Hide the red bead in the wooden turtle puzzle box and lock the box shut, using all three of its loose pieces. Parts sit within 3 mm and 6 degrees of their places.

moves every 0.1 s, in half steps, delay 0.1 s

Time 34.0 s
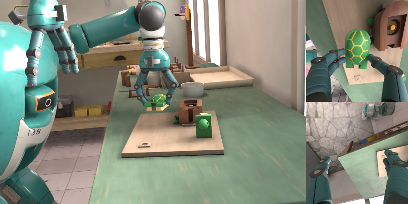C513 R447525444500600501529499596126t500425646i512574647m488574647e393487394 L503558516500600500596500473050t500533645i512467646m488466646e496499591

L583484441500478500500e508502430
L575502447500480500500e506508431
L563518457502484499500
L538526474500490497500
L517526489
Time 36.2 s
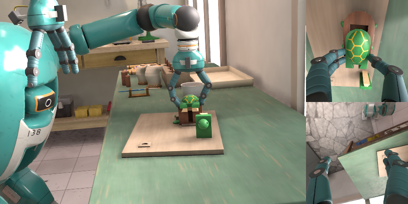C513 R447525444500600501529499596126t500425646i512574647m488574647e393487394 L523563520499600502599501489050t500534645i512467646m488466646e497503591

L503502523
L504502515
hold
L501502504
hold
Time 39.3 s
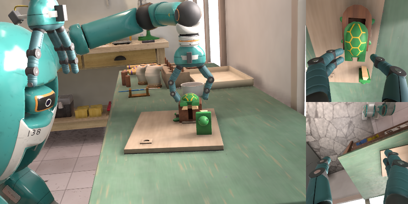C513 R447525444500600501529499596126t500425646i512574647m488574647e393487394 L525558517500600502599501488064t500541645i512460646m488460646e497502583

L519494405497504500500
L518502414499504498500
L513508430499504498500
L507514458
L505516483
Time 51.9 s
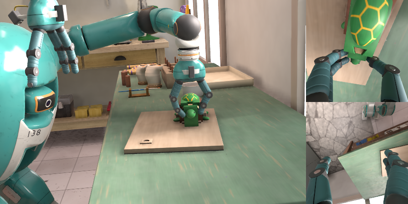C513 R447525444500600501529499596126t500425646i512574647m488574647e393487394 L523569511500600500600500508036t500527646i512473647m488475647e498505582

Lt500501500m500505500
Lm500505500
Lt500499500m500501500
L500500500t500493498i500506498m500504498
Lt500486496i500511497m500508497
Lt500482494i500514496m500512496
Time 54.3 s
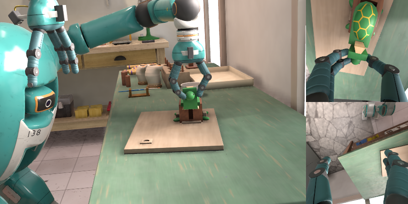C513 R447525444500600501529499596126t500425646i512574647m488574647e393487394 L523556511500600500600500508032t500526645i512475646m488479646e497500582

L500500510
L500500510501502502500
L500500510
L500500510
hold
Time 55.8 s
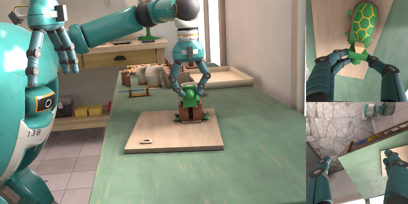C513 R447525444500600501529499596126t500425646i512574647m488574647e393487394 L523556518499600500600501507032t500526645i512475646m488480646e496500588

hold
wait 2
L502504499503500500500
L502508499503502500500
L502512499
L500514500
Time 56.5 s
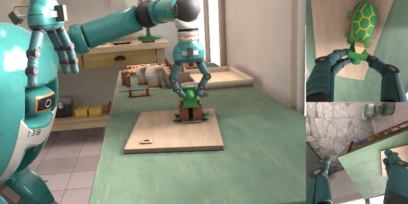C513 R447525444500600501529499596126t500425646i512574647m488574647e393487394 L523557518499600502600501507032t500526645i512475646m488480646e497501587

L500518500
L500524500
L498528501
L500526503
L500518503
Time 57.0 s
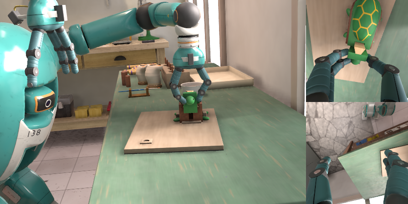C513 R447525444500600501529499596126t500425646i512574647m488574647e393487394 L523562518499600502600501506031t500526645i512475646m488480646e497503587

hold
hold
hold
hold
hold
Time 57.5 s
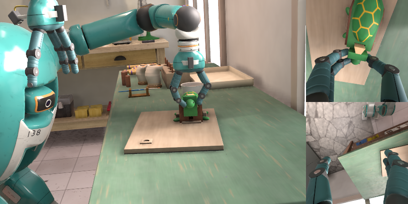C513 R447525444500600501529499596126t500425646i512574647m488574647e393487394 L523563518499600502600501506031t500526645i512475646m488480646e497503587

hold
hold
hold
hold
hold
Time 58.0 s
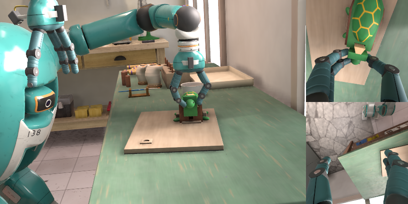C513 R447525444500600501529499596126t500425646i512574647m488574647e393487394 L523563518499600502600501506031t500526645i512475646m488480646e497503587

hold
hold
hold
hold
hold
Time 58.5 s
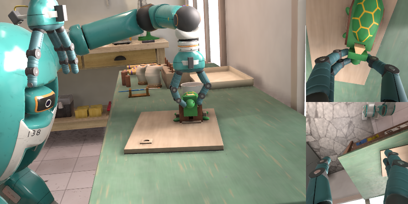C513 R447525444500600501529499596126t500425646i512574647m488574647e393487394 L523563518499600502600501507031t500526645i512475646m488480646e497503587

hold
hold
hold
hold
hold
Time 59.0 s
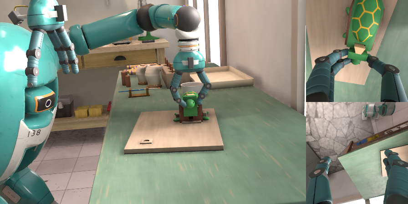C513 R447525444500600501529499596126t500425646i512574647m488574647e393487394 L523563518499600502600501507031t500526645i512475646m488480646e497503587

L500500500
hold
hold
hold
hold
Lt500491497i500507498m500507498
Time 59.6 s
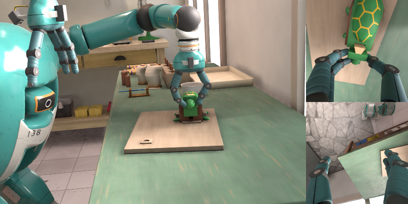C513 R447525444500600501529499596126t500425646i512574647m488574647e393487394 L523563518499600502600501507031t500526645i512475646m488480646e497503587

Lt500499500i500501500m500501500
Lt500501500i500499500m500499500
Lt500502500i500497500m500497500
Lt500503500i500496500m500496500
Lt500506500i500494500m500491500
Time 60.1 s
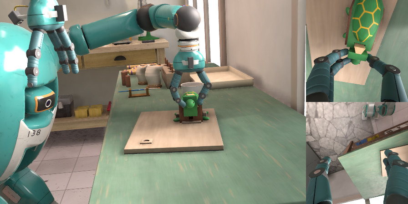C513 R447525444500600501529499596126t500425646i512574647m488574647e393487394 L523563518499600502600501507037t500529645i512472646m488477646e497503587

Lt500505500i500496500
Lt500503500m500494500
Lm500497500
hold
L500494500
L501484502
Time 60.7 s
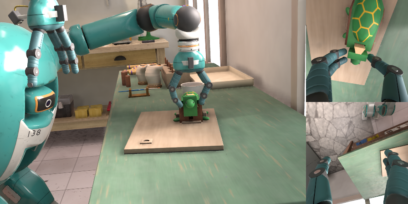C513 R447525444500600501529499596126t500425646i512574647m488574647e393487394 L523563518499600502600501507048t500533645i512468646m488468646e497503587

L501470502
L497456503
L486458508499500498500
L469476519
L459494525
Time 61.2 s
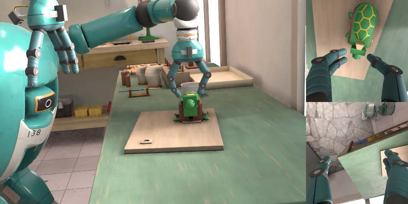C513 R447525444500600501529499596126t500425646i512574647m488574647e393487394 L521554519500600501600500506048t500533645i512468646m488468646e496499591

L465506523
L477514513
L491518505
L498520501
L501522502
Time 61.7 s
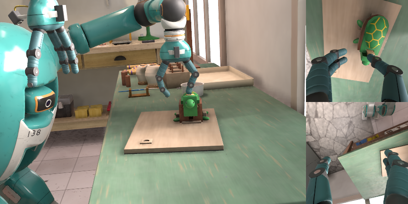C513 R447525444500600501529499596126t500425646i512574647m488574647e393487394 L515556523500600501600500507048t500533645i512468646m488468646e495500595

L501524502
L500524500
L500518500t500501501
L500510500498500501500
hold
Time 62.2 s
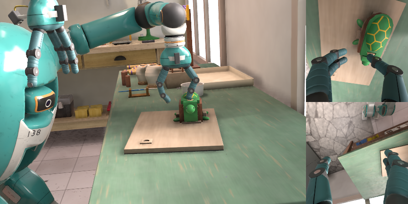C513 R447525444500600501529499596126t500425646i512574647m488574647e393487394 L515560523501600501600499507047t500533645i512468646m488468646e495501596

hold
L500500500
L500484500
L497456503
L488434504
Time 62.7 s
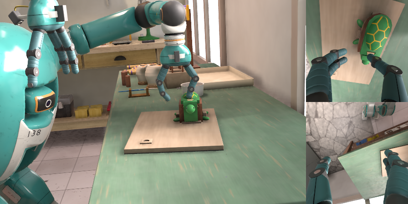C513 R447525444500600501529499596126t500425646i512574647m488574647e393487394 L515556524500600500600500506048t500534646i512468646m488468646e495500596

L467428516e483458517
L446438528e478460530
L437450533
L439464533
L453476525
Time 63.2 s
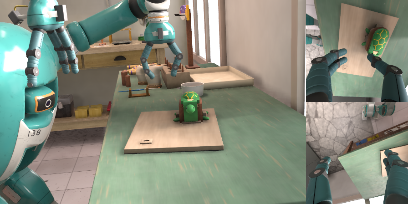C513 R447525444500600501529499596126t500425646i512574647m488574647e393487394 L501540531500600500600500506049t500534646i512468646m488468646e490491604

L471486515
L485494507
hold
hold
hold
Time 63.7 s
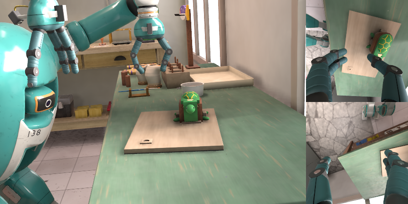C513 R447525444500600501529499596126t500425646i512574647m488574647e393487394 L497538533500600500600500506049t500534646i512468646m488468646e488490606

hold
hold
hold
hold
hold
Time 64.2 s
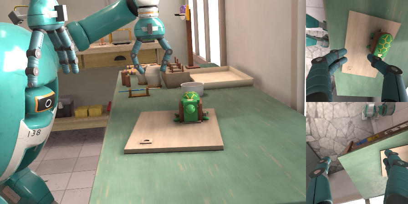C513 R447525444500600501529499596126t500425646i512574647m488574647e393487394 L497538533500600500600500506049t500534646i512468646m488468646e488490606

hold
hold
hold
hold
hold
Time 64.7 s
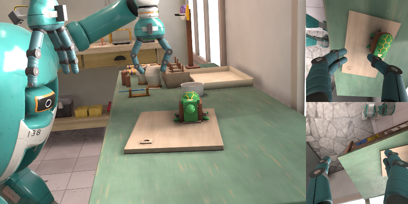C513 R447525444500600501529499596126t500425646i512574647m488574647e393487394 L497538533500600500600500506049t500534646i512468646m488468646e488490606

done
